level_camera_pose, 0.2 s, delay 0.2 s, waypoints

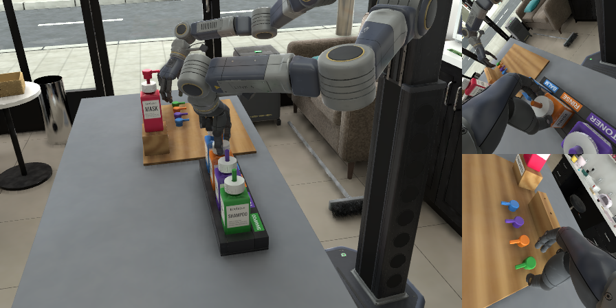R -229 570 1564, 0 100 0, -53 0 -85, 53, tips 15 13 124, 24 81 125, 6 81 125, -10 40 66, -22 39 59. L -41 480 967, 0 100 -1, -19 -1 -98, 40, tips 20 -19 125, 24 -75 125, 5 -74 125, -10 -43 56, -22 -42 51. Base. Camera 627, -2 46 89, 100 3 0
R443643641500600500447500415053t500500500i500500500m500500500r500500500l500500500 L490620492500600499481499402040t500500500i500500500m500500500r500500500l500500500 B500500500

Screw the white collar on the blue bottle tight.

R443642641500600500447500415054r500500499l501501499 L490620492500600500555500416055t495507500i500494500m501492500r500502508l500502506
